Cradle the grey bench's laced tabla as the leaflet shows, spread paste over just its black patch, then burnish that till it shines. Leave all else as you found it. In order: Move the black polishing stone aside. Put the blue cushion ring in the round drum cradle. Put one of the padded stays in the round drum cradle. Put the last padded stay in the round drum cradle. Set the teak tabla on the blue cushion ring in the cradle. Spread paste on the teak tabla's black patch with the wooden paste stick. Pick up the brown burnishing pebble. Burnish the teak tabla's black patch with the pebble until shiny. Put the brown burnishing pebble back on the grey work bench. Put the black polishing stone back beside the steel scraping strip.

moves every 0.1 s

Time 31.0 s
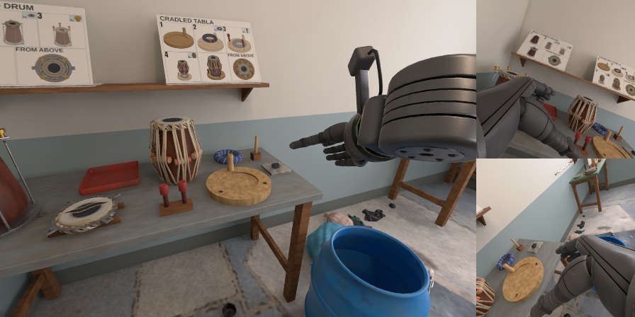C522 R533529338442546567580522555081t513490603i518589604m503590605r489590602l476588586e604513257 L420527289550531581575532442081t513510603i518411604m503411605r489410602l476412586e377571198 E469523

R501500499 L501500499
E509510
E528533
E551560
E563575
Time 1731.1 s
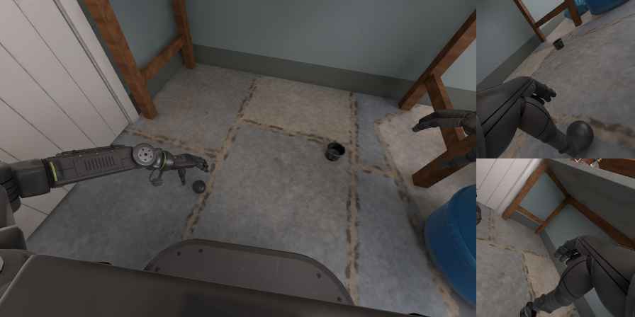C554 R594576314478591534451459577070t513498604i518580605m503581605r490581602l477581589e625535209 L461656341521597492415514449080t512507604i517415605m503415605r489414602l477417588e389576287 E508555

L501517498
hold
hold
hold
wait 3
L499500501
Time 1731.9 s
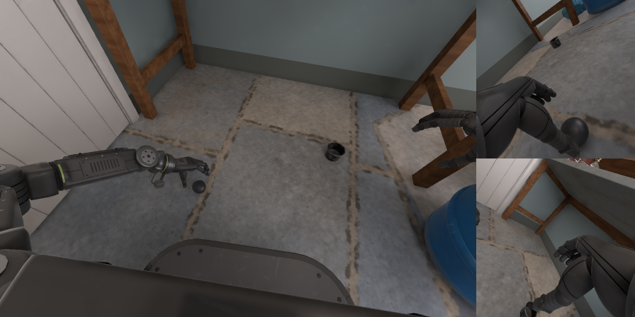C554 R594576314478591534451459577070t513498604i518580605m503581605r490581602l477581589e625535209 L461659340521597490414513450080t512507604i517415605m503415605r489414602l477417588e391579287 E508555

hold
hold
L500499500
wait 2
L501507499t500496500i500503500m500504500r500504500l500501500
L501514499e507507503
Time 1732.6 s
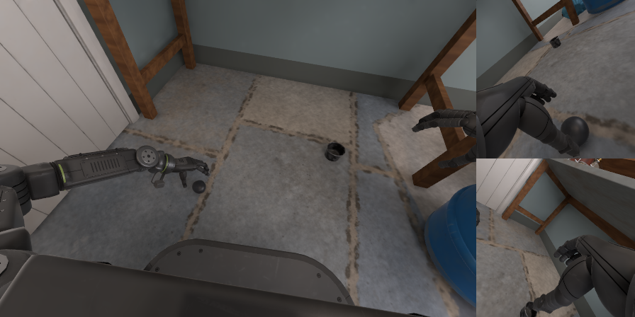C554 R594576314478591534451459577070t513498604i518580605m503581605r490581602l477581589e625535209 L461660340521597490414513450076t513505605i517417606m503417605r489415602l477418589e391580287 E508555

L502523499i500503500
L502527499t500495501r500504500l499501500
L502527498t500498500m500502500r500501500
L501523499t500496500i500501500m500501500r500503500
L500519499500500501500t500487501i500506501m500504500
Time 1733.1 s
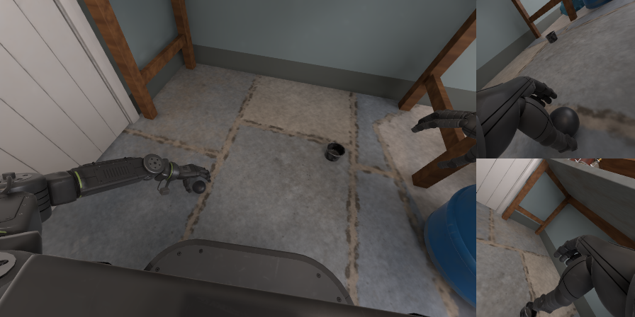C554 R594576314478591534451459577070t513498604i518580605m503581605r490581602l477581589e625535209 L462671340521597490414513450068t513499605i517419606m503420605r489420602l477423591e396587288 E508555

L500516500t500500499i500501500m500502500
Lt500497500i500501500
L500505500t500506499i500500499
hold
hold
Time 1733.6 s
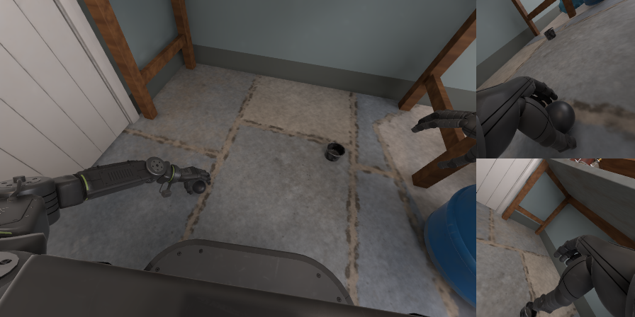C554 R594576314478591534451459577070t513498604i518580605m503581605r490581602l477581589e625535209 L461675340520597490414512450065t512499604i517422605m503422605r489421602l477423591e398590287 E508555

hold
Lt500495500i500505500m500505500r500504500l500505501
Ll500505501
Li500505500m500505500r500504500l500505500
Lt500495500i500505500m500505500r500505500l499501499
Lt500495500i500505500m500505500r500505500l499499499
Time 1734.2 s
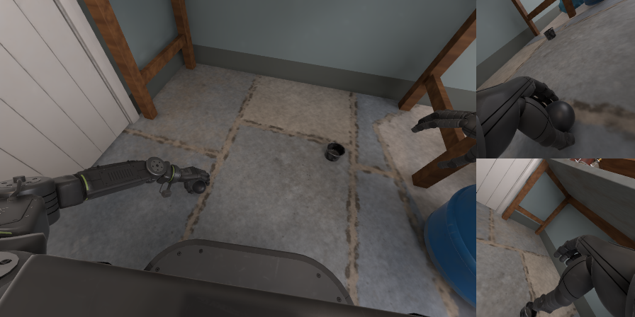C554 R594576314478591534451459577070t513498604i518580605m503581605r490581602l477581589e625535209 L461675340520597490414512450052t513493605i517429605m503428605r489427602l478432593e398590287 E508555

Li500505500m500505500r500505500l499498498
Lt500501500i500505500m500505500r500505500
Lt500501500i500502500m500502500r500505500
Lt500490500i500504500r500506500l500503499
Lt501477497i500508499m500503499
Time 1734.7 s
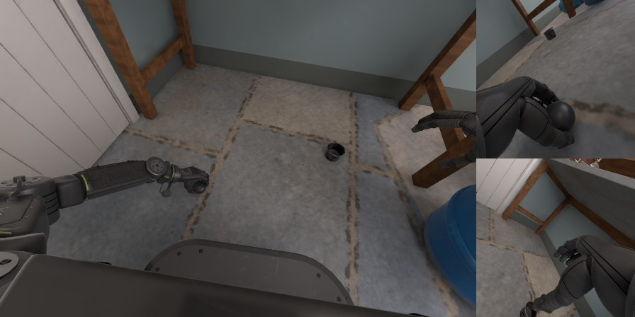C554 R594576314478591534451459577070t513498604i518580605m503581605r490581602l477581589e625535209 L461675340520597490414512450048t513492605i517432605m503431605r489434602l477432592e398590287 E508555

Lt502470494i500513498m500506499
Li500514498m500508498
Lt502474494i500517497m501511498r501505499l500503500
Lm501512498
hold
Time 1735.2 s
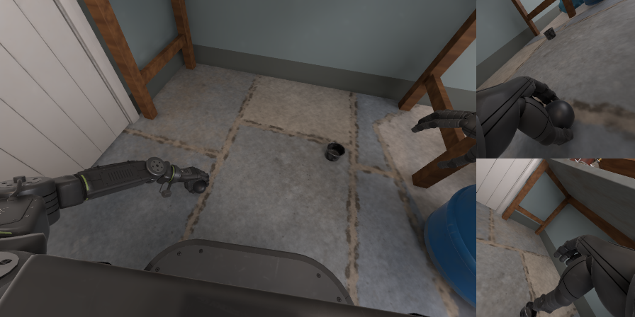C554 R594576314478591534451459577070t513498604i518580605m503581605r490581602l477581589e625535209 L461675340520597490414512450043t514488605i518433605m503432605r490436602l477436591e398590287 E508555

Lt501473493m500511498
hold
hold
L500492500
L501484500
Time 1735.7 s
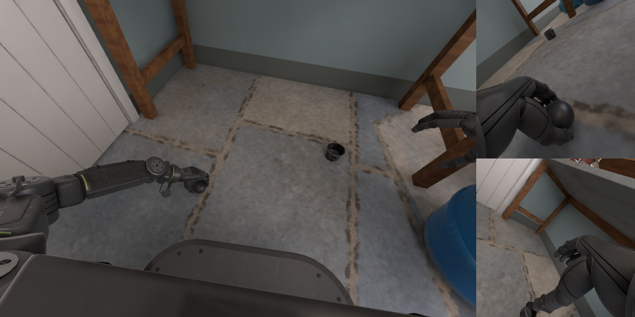C554 R594576314478591534451459577070t513498604i518580605m503581605r490581602l477581589e625535209 L462674340520597490414512450044t514489604i518433605m503432605r490437602l477437591e398589287 E508555

L504474499
L511469496
L526474490e497480513
L541484484e508483522
L550492481e518484530
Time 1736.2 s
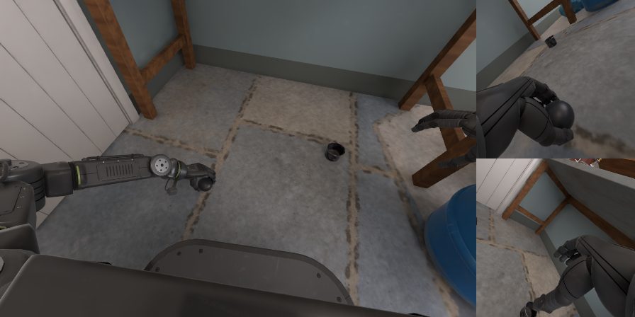C554 R594576314478591534451459577070t513498604i518580605m503581605r490581602l477581589e625535209 L471664336520598490414512450044t514489604i518433605m503432605r490437602l477437591e396581291 E508555

L551496480e524488531
L552497479500501499500e523503519
L554497478e521524503
L556498478t499472494e521538493
L557498479e525542490
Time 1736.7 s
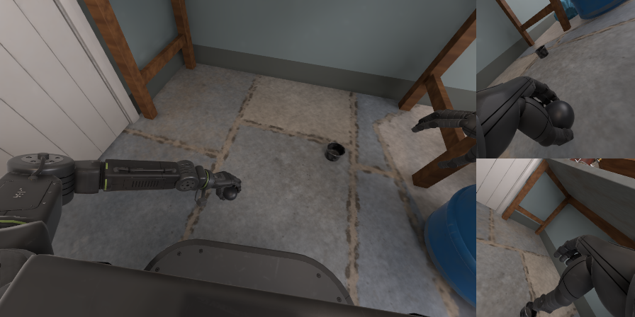C554 R594576314478591534451459577070t513498604i518580605m503581605r490581602l477581589e625535209 L495664327520597489414512451044t513489604i518433605m503432605r490437602l477437591e405585298 E508555

L557498479e530539492
L557497479e534536493
L557498479e538532495
L558498478e541530495
L557498478e544527495
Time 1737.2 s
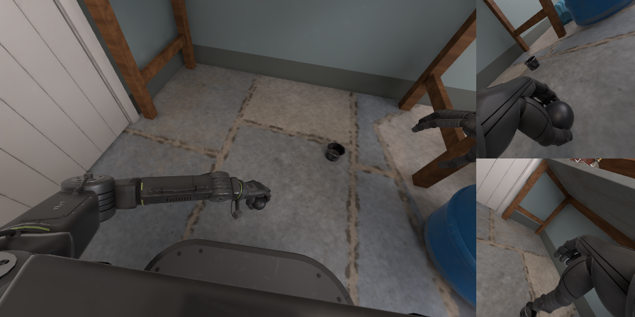C554 R594576314478591534451459577070t513498604i518580605m503581605r490581602l477581589e625535209 L519663318520597490414512451043t512489605i518434605m503432605r490436602l477437591e419600295 E508555

L556499478t502472493m501509498e545524494
L548505481e542521493
L537515486e536518492
L523522491e526514491
L511524495e517509492
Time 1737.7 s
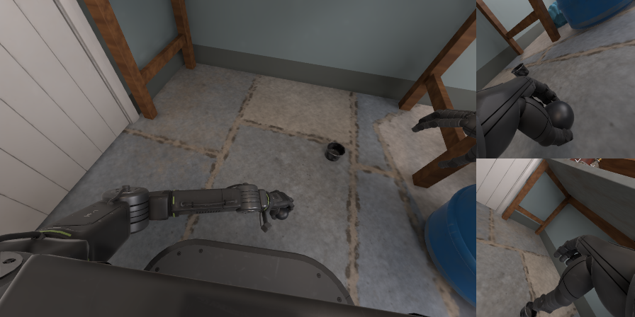C554 R594576314478591534451459577070t513498604i518580605m503581605r490581602l477581589e625535209 L536667312520597490414513451044t512489605i518434605m504432605r490436602l477437591e436609292 E508555

L503521498e510506494
L500516499e506504496
L499510500e503503498
L499505500e502502499
Le501501500
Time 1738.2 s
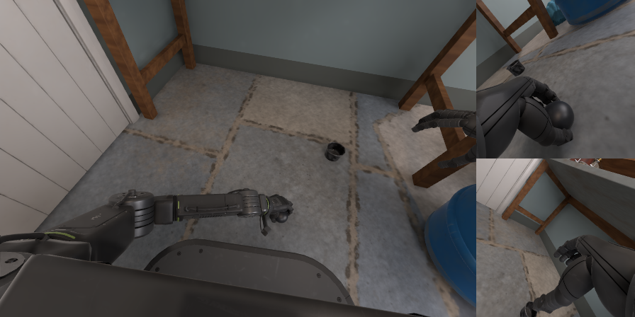C554 R594576314478591534451459577070t513498604i518580605m503581605r490581602l477581589e625535209 L537674312520597490414513451044t512489605i518434605m504432605r490436602l477437591e439611291 E508555

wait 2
L500500500
hold
L500501500t503472494i498515498
Lt502478496i499511498m500507498r500503500
Lt500493500i500504500m500503500r500501500
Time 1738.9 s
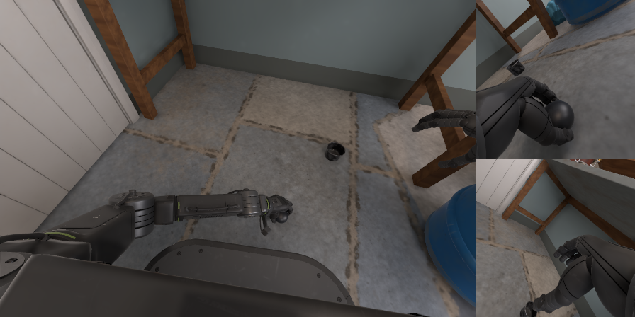C554 R594576314478591534451459577070t513498604i518580605m503581605r490581602l477581589e625535209 L537675312520597490414513451044t514489605i517433605m503432605r489437602l477437591e439611291 E508555

Lt499501500i501500500m500499500r500499500l500499500
Lt499502500i501499500m500498500r500498500l500498500
Lt499503500i500497500m500497500r500497500l500497500
Lt500503500i500497500m500497500r500497500l500497500
Lt500506499i500494500m500494500r500492500l500493500
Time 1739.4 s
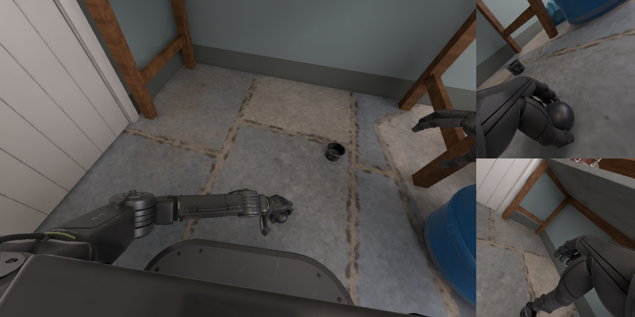C554 R594576314478591534451459577070t513498604i518580605m503581605r490581602l477581589e625535209 L537675312520597490414513451050t513492605i518431605m504429605r489433602l477433592e439611291 E508555

Lt500510499i500490500m500490500r500487500l500488499
Lt500508500m500492500
Li499495500m500496500
Lt500501500l500497499
hold
L500498500t500502500i500496500m500497500r500496500l500496498
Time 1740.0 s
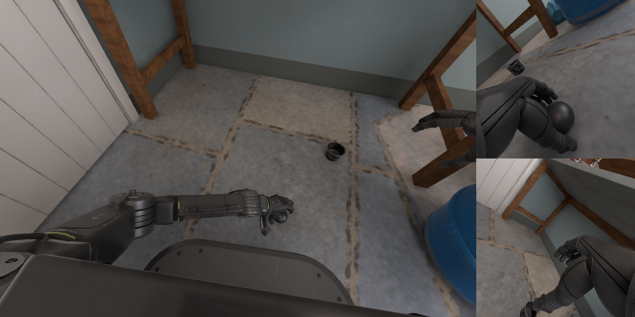C554 R594576314478591534451459577070t513498604i518580605m503581605r490581602l477581589e625535209 L537675312520597490414513451067t513501604i518422605m503421605r489421602l477421590e439611291 E508555

L500491500t500505500i500495500m500495500r500495500l500496498
L500483500t500504500l500496498
L499473500
L497467501t500502500i500498500m500498500r500497500l500498499
L492464504501498500500t500504500i500496500m500496500r500495500l500497498
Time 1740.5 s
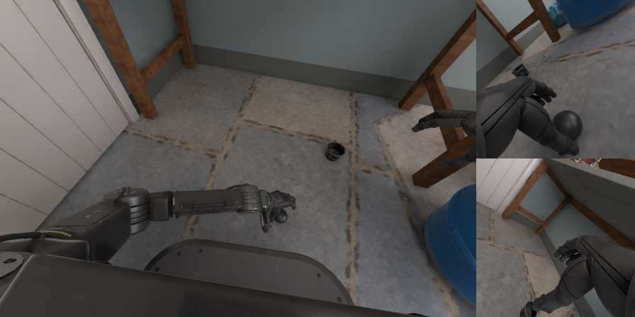C554 R594576314478591534451459577070t513498604i518580605m503581605r490581602l477581589e625535209 L537667312520597490414513451076t513505604i518416605m503416605r489416602l477416588e436609292 E508555

L485465507503497499500
L473466512504495499500l500498499
L463466516506494498500
L457466519507493497500e456484497
L455466520507493497500
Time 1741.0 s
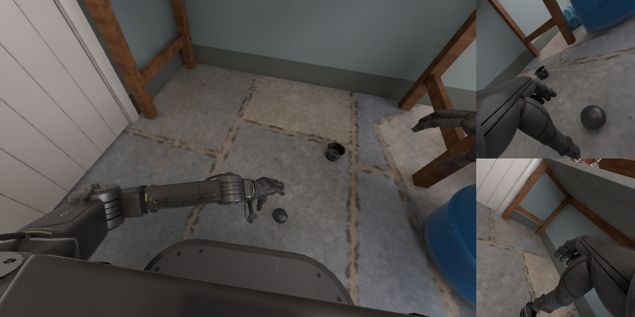C554 R594576314478591534451459577070t513498604i518580605m503581605r490581602l477581589e625535209 L523650318523597500419519445081t512508604i518415605m503413606r489412602l477413586e423605292 E508555

L454466521507493497500
L453466521507492498500
L453466521507492498500
L454467521508492498500
L456468520507493497500
